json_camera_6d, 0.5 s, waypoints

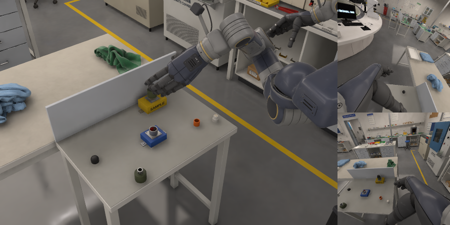R 422 -282 1350, -57 79 23, -45 -54 71, 96, tips 15 -12 123, 21 106 124, 4 106 125, -13 107 122, -28 104 102. L -18 -118 997, -53 8 84, 59 -68 44, 96, tips 15 12 123, 21 -106 124, 4 -106 125, -13 -107 122, -28 -104 102. Base. Camera 1119, 0 -76 -64
{"right": {"position": [0.422, -0.282, 1.350], "rotation": [-0.686, -0.303, -0.661, -0.452, -0.535, 0.714], "gripper": 0.096, "thumb": [0.015, -0.012, 0.123], "index": [0.021, 0.106, 0.124], "middle": [0.004, 0.106, 0.125], "ring": [-0.013, 0.107, 0.122], "little": [-0.028, 0.104, 0.102]}, "left": {"position": [-0.018, -0.118, 0.997], "rotation": [-0.611, -0.728, -0.310, 0.588, -0.680, 0.437], "gripper": 0.096, "thumb": [0.015, 0.012, 0.123], "index": [0.021, -0.106, 0.124], "middle": [0.004, -0.106, 0.125], "ring": [-0.013, -0.107, 0.122], "little": [-0.028, -0.104, 0.102]}, "base": [0.000, 0.000, 0.000]}

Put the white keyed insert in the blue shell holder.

{"right": {"position": [0.424, -0.282, 1.348], "rotation": [-0.686, -0.302, -0.662, -0.452, -0.536, 0.713], "gripper": 0.096, "thumb": [0.015, -0.012, 0.123], "index": [0.021, 0.106, 0.124], "middle": [0.004, 0.106, 0.125], "ring": [-0.013, 0.107, 0.122], "little": [-0.028, 0.104, 0.102]}, "left": {"position": [-0.016, -0.118, 0.995], "rotation": [-0.611, -0.728, -0.312, 0.588, -0.680, 0.437], "gripper": 0.096, "thumb": [0.015, 0.012, 0.123], "index": [0.021, -0.106, 0.124], "middle": [0.004, -0.106, 0.125], "ring": [-0.013, -0.107, 0.122], "little": [-0.028, -0.104, 0.102]}, "base": [0.041, 0.023, 0.066]}
